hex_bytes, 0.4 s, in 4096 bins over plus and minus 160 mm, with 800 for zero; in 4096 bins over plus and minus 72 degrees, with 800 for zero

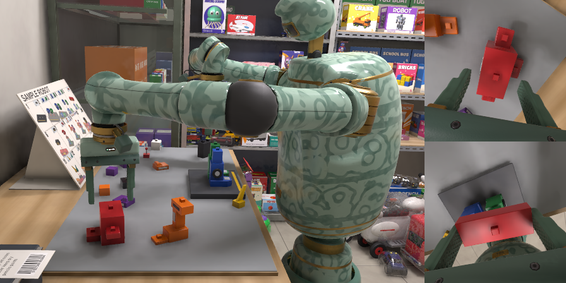R 3 235 1076, 0 100 1, 5 -1 100, 91. L -195 314 728, 0 100 0, -95 0 -32, 66. Base. Camera 416, 1 25 97, 100 -5 0

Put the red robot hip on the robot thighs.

6F56B48EE80680273C42680080080080080080065E800800800
